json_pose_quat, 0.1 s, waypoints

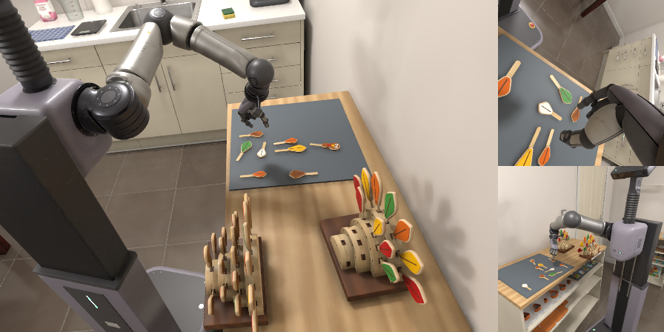R 330 -397 132, 20 -33 -92, 25 93 -28, 28, tips 13 11 105, 13 67 106, 6 37 62, -9 33 55. Base. Camera -463 -629 712, 70 25 -67, 24 -97 -11
{"arm": {"position": [0.330, -0.397, 0.132], "rotation": [0.121, 0.109, 0.974, -0.155], "gripper": 0.028, "thumb": [0.013, 0.011, 0.105], "index": [0.013, 0.067, 0.106], "middle": [0.006, 0.037, 0.062], "ring": [-0.009, 0.033, 0.055]}, "base": [0.000, 0.000, 0.000]}

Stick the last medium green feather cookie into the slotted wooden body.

{"arm": {"position": [0.355, -0.365, 0.116], "rotation": [0.062, 0.090, 0.991, -0.077], "index": [0.013, 0.068, 0.106]}}
